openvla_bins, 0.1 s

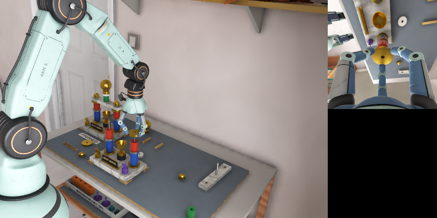R -119 87 1136, -7 91 41, 96 -5 26, 45, tips 0 -29 147, 26 15 146, -28 16 147. Base. Camera 754, 6 -91 -41

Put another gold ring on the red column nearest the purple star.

128 132 130 128 128 128 53 128 128 128 128 128 128 128 128 128 128 128 128
